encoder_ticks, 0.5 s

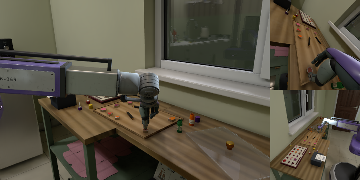R joints 20 82 133 40 -79 -88, 664 -99 47, 2 3 -100, 48 88 4, 28, tips 15 26 122, 24 68 123, 6 69 123, -9 31 78, -19 32 70. Torso joints 584. Base. Camera 307 -787 429, 40 87 -29, 90 -43 -3
2279,2986,133,2500,1151,1042,28,15,26,122,24,68,123,6,69,123,-9,31,78,-19,32,70,584,0,0,2048

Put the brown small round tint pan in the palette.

2279,2966,136,2502,1158,1020,25,15,28,122,24,65,123,6,67,123,-9,31,78,-18,33,71,585,0,0,2048
